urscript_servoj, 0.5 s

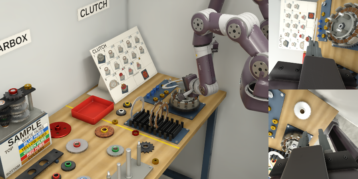R joints 22 25 30 112 -2 13 42, 352 -308 178, 0 -1 -100, -88 -47 1, 30. L joints -27 50 35 113 -15 -84 -86, 421 -59 173, 67 -63 -40, -39 15 -91, 1. Torso joints 907. Base. Camera 90 1446 1019, 30 -81 -50, -94 -35 0
servoj([0.3831, 0.4370, 0.5174, 1.9538, -0.0288, 0.2325, 0.7256]) # right
rq_move(174) # right
servoj([-0.4673, 0.8782, 0.6044, 1.9638, -0.2670, -1.4589, -1.5005]) # left
rq_move(251) # left
set_torso([0.907])
set_base([0.000, 0.000, 0.0000])

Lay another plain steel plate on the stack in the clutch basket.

servoj([0.3812, 0.4380, 0.5173, 1.9528, -0.0289, 0.2329, 0.7276]) # right
servoj([-0.7607, 1.1977, 0.7232, 1.6695, 0.0291, -1.8569, -1.5520]) # left
rq_move(255) # left
set_base([0.000, 0.000, -0.0002])
